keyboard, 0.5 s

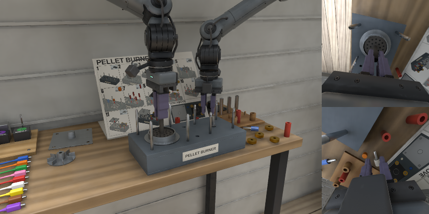R 170 308 889, 1 100 0, -94 0 34, 23. L -6 236 666, -1 100 0, -43 0 90, 12. Base. Camera 373, -1 31 95, 100 3 0

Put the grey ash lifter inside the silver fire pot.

L> f44 x6
